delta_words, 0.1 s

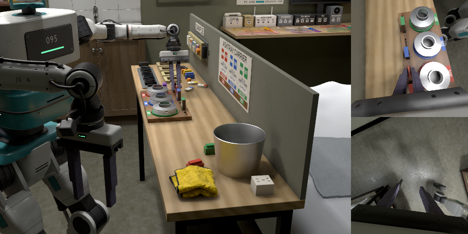R -176 478 754, 0 100 0, -93 0 37, 70. L 0 551 1772, 5 94 -34, -99 0 -16, 15. Base. Camera 606, 0 36 93, 100 0 0

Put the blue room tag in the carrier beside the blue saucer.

R right 0 tipaway 0 L up 1 B500500500
